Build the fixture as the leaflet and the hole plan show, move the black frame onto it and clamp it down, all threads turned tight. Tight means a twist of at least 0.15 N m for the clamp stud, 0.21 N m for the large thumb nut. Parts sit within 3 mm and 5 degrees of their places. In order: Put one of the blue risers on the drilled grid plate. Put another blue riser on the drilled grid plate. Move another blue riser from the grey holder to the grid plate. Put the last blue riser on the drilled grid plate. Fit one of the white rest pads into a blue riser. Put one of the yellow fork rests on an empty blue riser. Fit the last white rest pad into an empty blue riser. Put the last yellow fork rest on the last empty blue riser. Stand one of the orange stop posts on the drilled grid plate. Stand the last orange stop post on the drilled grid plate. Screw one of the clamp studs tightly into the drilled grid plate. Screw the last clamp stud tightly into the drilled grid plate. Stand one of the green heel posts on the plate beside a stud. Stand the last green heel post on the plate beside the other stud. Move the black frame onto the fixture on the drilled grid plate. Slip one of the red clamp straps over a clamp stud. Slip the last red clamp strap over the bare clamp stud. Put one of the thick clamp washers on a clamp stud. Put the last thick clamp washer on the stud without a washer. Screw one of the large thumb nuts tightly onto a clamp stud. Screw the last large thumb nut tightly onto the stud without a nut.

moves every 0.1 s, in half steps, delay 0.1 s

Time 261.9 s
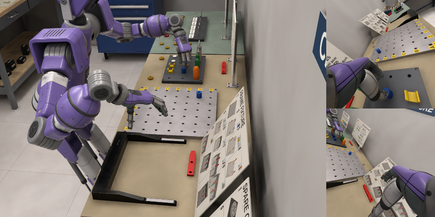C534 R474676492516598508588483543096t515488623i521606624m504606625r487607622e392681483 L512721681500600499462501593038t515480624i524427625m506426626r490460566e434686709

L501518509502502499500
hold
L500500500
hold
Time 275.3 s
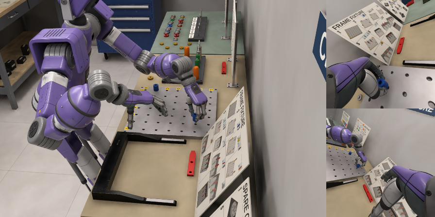C534 R474676492516598508588483543096t515488623i521606624m504606625r487607622e392681482 L520726563500600500440500580019t516472624i524438625m506438625r490457556e466699642

L500506500
L499512498
L499516498
L501516497
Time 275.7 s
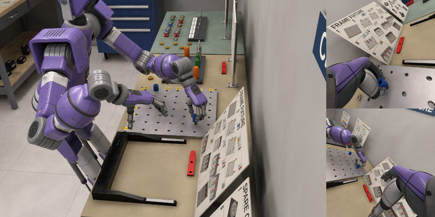C534 R474676492516598508588483543096t515488623i521606624m504606625r487607622e392681482 L520728563500600500440500580019t516472624i524438625m506438625r490457556e465699641

L502518499
L501516502
L501510502
hold
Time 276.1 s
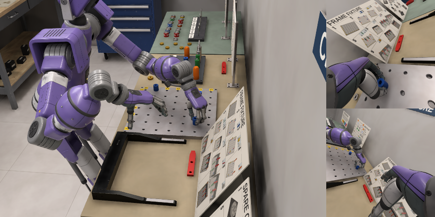C534 R474676492515598508588483543096t515488623i521606624m504606625r487607622e392681482 L520731563500600500440500580019t515472624i524438625m506438625r490457556e464700641

hold
Lt501493498i499504499m500503499
Lt500501500i500501500m500501500
Li500499500m500499500
Lt500501500i500498500m500498500
Lt500501500i500497500m500497500
Lt500503500i500497500m500497500
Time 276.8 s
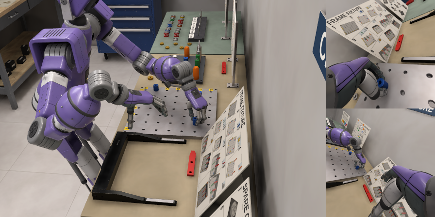C534 R474676492515598508588483543096t515488623i521606624m504606625r487607622e392681482 L520732563500600500440500580022t515474624i524436626m506437625r490457556e464700642

Lt500508500i500491500m500490500r500501504
Lt500506500r500502506
Lt500503500r500502508
Lm500498500
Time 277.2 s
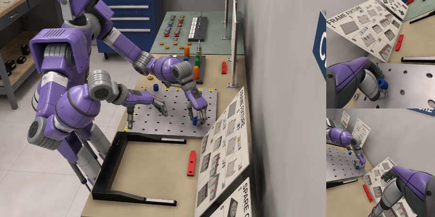C534 R474676492516598508588483543096t515488623i521606624m504606625r487607622e392681482 L520732563500600500440500580036t515480624i524429626m506429625r490458559e464700642

Lr500501504
Lr500500502
hold
Lr500500501
L500490500
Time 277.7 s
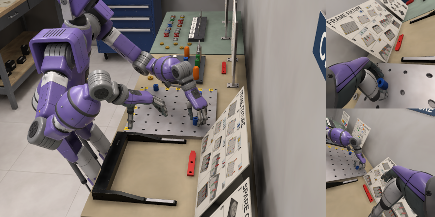C534 R474676492516598508588483543096t515488623i521606624m504606625r487607622e392681482 L520732563500600500440500580039t515480624i524426626m506426625r490460565e464700642

L500472500
L498460508
L496460524
L491468550e507496550
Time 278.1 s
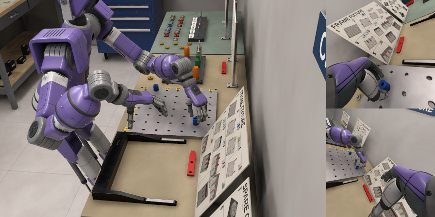C534 R474676492516598508588483543096t515488623i521606624m504606625r487607622e392681482 L520726564500600500440500580038t515480624i524426626m506426625r490460566e465699642

L485484582e495504580
L479496604
L477500608
L477500608
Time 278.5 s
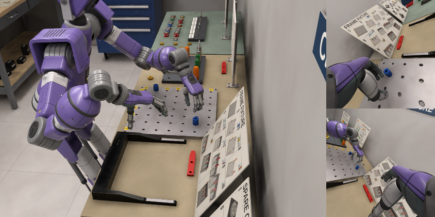C534 R474676492516598508588483543096t515488623i521606624m504606625r487607622e392681482 L517722580501600500440501580038t515480624i524426626m506426625r490460566e464700657

L478500610
L478500610
L480500609
L482498609
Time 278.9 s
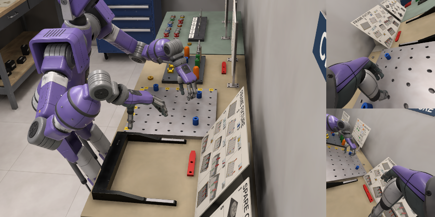C534 R474676492516598508588483543096t515488623i521606624m504606625r487607622e392681482 L512722603501600500440501580038t515480624i524426626m506426625r490460566e455700678

L484498608
L488500611
L493500612
L496498613
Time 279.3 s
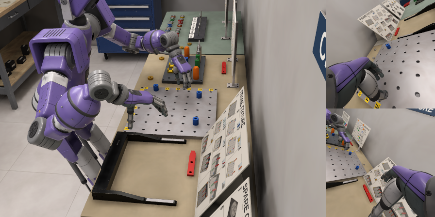C534 R474676492516598508588483543096t515488623i521606624m504606625r487607622e392681482 L508721627501600500440500580038t515480624i524426626m506426625r490460566e444694697

L501498612
L504500610e456456550
L508500608e463460539
L510498609e470460532
